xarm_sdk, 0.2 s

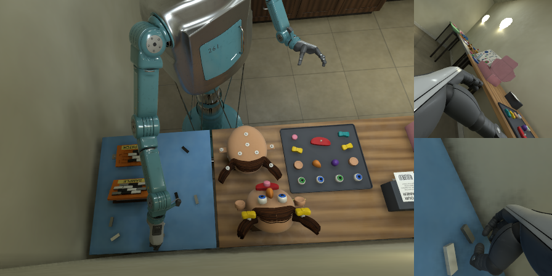R 447 -645 21, -23 -36 -90, 84 -55 0, 9, tips 18 30 107, 18 64 108, 6 43 74. L 302 410 79, 77 -63 0, -63 -77 2, 96, tips 15 12 123, 21 -106 124, 4 -106 125. Base. Camera 648 -445 1114, -33 20 -92, 63 77 -6
right.set_servo_cartesian([447.3, -644.9, 21.2, -179.9, 25.3, 56.8])
right.set_gripper_position(81)
right.move_thumb(17.7, 29.5, 106.7)
right.move_index(17.7, 64.1, 107.7)
right.move_middle(6.1, 43.3, 74.2)
left.set_servo_cartesian([301.7, 410.3, 78.7, 102.4, -88.9, 38.3])
left.set_gripper_position(850)
left.move_thumb(15.1, 11.9, 123.1)
left.move_index(21.2, -105.6, 124.3)
left.move_middle(4.1, -106.2, 125.3)
base.move(0.0, 0.0, 0.0)

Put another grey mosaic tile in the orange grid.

right.set_servo_cartesian([447.3, -644.9, 20.2, -180.0, 25.2, 56.8])
right.set_gripper_position(82)
right.move_thumb(17.5, 29.2, 106.7)
right.move_index(17.7, 64.0, 107.6)
right.move_middle(5.7, 43.6, 73.5)
base.move(0.0, -0.1, 0.0)
